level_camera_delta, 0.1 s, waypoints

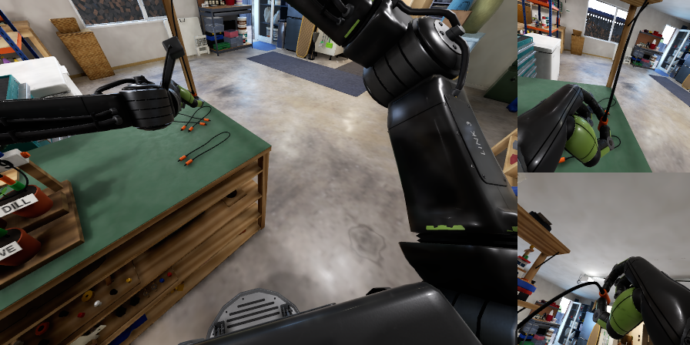R -84 -123 564, -25 16 95, 11 -97 20, 2, tips 19 34 106, 19 57 107, 7 45 62, -10 43 56, -22 42 51. L -175 224 482, 42 58 70, 77 18 -62, 2, tips 18 -34 106, 18 -58 108, 7 -45 62, -10 -42 56, -22 -41 51. Base. Camera 491, 0 74 67, 100 0 0

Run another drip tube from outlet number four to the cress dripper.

R542555520477497512498t501507497i501492495m500500500r500500500l500500500 L499478513495491498498t500494497i501508496m500500500r500500500l501501500 B500500500
